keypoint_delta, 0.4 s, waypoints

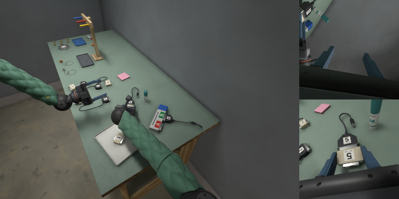R -115 707 640, 8 57 82, 99 4 -13, 59. L -252 550 639, 88 -12 45, -32 -85 41, 74. Camera 748, 1 71 71, 100 -2 0

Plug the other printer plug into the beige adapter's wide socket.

R499524498512502498493498502 L501501500498498500499498501
